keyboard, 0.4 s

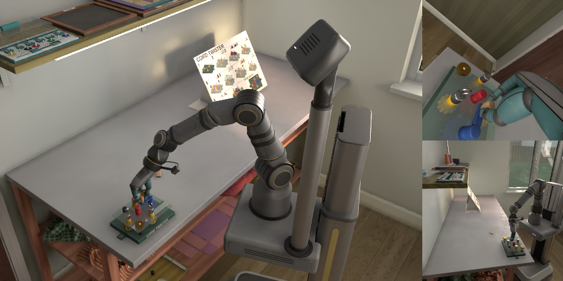R -229 1018 1139, -3 100 0, -83 -2 -56, 3, tips 13 28 104, 14 50 105, 6 37 53. Base. Camera 1110, 0 57 82, 100 0 0

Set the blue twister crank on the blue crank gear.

> z2 thumb -1 -11 3 index -2 12 4
